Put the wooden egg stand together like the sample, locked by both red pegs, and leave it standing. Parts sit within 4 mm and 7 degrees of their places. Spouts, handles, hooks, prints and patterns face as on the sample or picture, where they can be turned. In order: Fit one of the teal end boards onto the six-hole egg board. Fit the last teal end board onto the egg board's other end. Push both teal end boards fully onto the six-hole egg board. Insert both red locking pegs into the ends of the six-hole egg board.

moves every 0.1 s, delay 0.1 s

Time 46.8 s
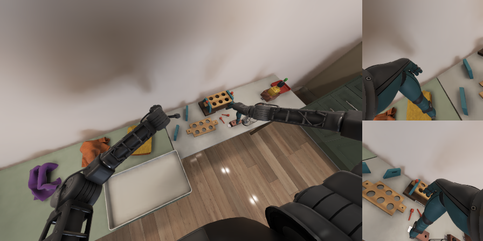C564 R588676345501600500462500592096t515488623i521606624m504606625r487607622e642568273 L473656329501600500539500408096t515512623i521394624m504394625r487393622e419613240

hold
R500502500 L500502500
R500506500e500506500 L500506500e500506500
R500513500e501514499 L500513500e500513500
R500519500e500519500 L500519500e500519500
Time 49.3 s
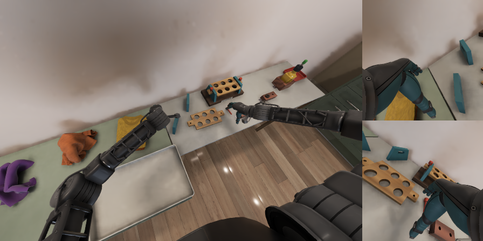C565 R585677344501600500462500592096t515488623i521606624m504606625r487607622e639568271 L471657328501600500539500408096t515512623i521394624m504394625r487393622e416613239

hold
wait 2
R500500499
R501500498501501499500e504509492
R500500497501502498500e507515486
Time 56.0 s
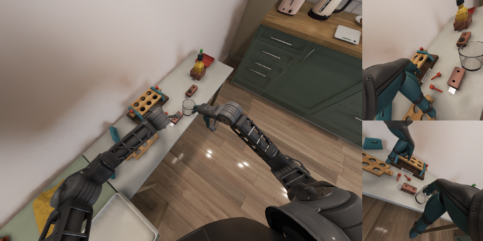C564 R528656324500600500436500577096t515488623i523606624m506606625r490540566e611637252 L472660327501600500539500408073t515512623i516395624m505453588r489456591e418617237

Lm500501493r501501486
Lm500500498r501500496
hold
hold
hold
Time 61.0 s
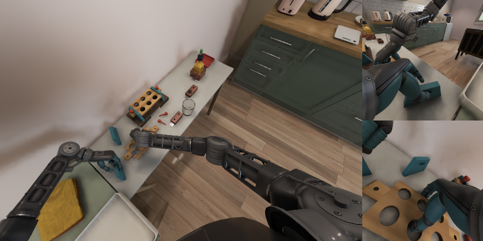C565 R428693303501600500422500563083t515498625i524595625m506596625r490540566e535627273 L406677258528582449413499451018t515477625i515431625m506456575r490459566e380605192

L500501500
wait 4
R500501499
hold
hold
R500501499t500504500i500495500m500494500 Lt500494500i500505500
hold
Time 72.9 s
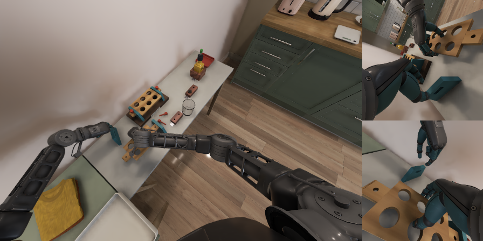C565 R431681301501600501422500562065t515506625i524586626m507586626r490543556e540627276 L389667308481592534413500451017t515476624i515430626m507457574r490460566e379602196

L500503501
L500509501
L500516501
L500521501
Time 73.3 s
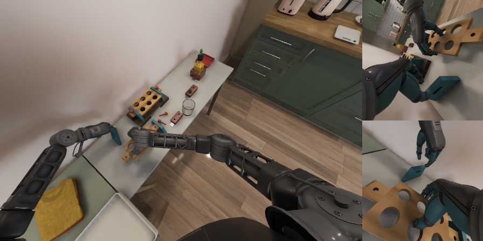C565 R431681301501600501422500562065t515506625i524586626m507586626r490543556e540627276 L389670309481592533413500451017t515476624i515430626m507457574r490460566e379602197

L500520501
Rt503521499m499489498 L501515500
L500508500500501500500
hold
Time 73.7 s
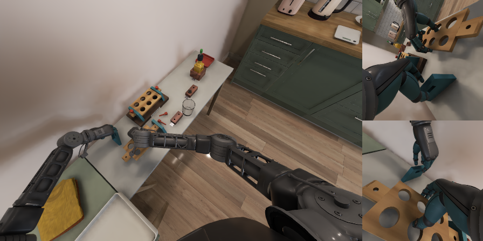C565 R430681301501600501422500562065t515506625i524586626m506586626r490543556e540627276 L389677309481592533413500451017t515476624i515430626m507457574r490460566e381606198

L500500500500500500500
hold
hold
Lt500495500i500507500
hold
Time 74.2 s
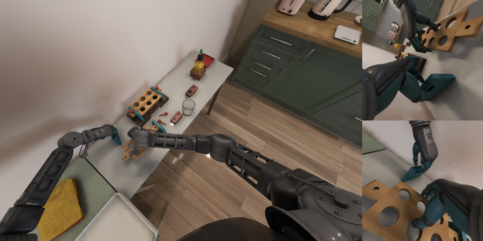C565 R430681301501600501422500562065t516506625i524586626m506586625r490543556e540627276 L389677309482592533413500451017t515476624i515430626m507457574r490460566e382606199

Rt500521499 Lt500495500i501507500
Lt500495500i501507500
Lt500496500i501507500
Lt500495500
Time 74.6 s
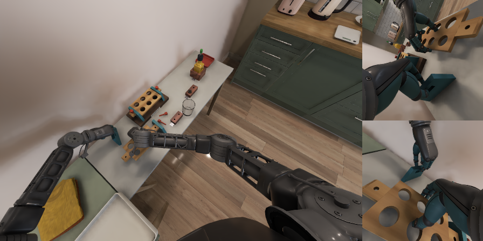C565 R430681301501600501422500562065t516506625i524586626m506586625r490543556e540627276 L389677309482592533413500451007t515470624i516439626m507457574r490460566e382606199

Lt500493498i501508497
Lt501486495i502515494m500500497r500500497
Lt502480492i503520491
Lt502480493m500500497r500500497
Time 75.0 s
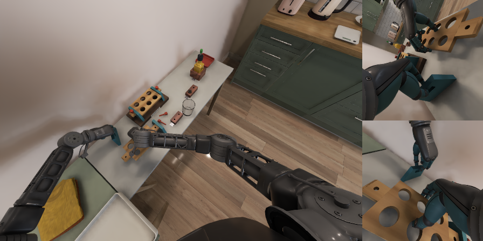C565 R431681301501600501422500562065t516506625i524586626m506586625r490543556e540627276 L389677309482592533413500451005t515469625i516442626m507457573r490460565e382606199

Lt502480493i504520492m500500497r500500497
Lm500500497
Lm500500497r500500497
hold
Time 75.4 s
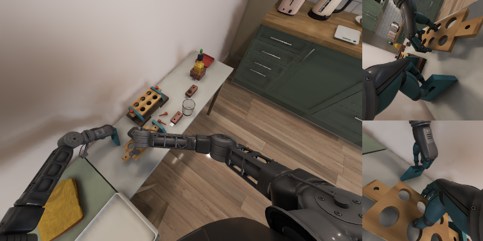C565 R430681301501600501422500562065t516506625i524586626m506586625r490543556e540627276 L389677309482592534413500451004t515468624i520442626m507457569r490460561e382606199

Lt503481494m500500497r500499497
hold
L500499499t506481494i498521491m500500497r500499498
L501497496500499500500
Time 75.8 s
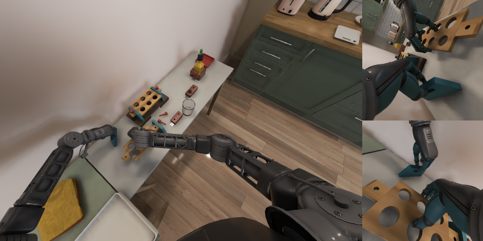C565 R430681301501600501422500562065t516506625i524586626m506586625r490543556e540627276 L389677309482592533413500451003t513467624i522442626m507457566r490459558e382606199

Rt499521498 L502495488500497500500
L504494478500495500500t506481494i500521491m500499499r500498499
L505494466500493500500
L507493457500491500500
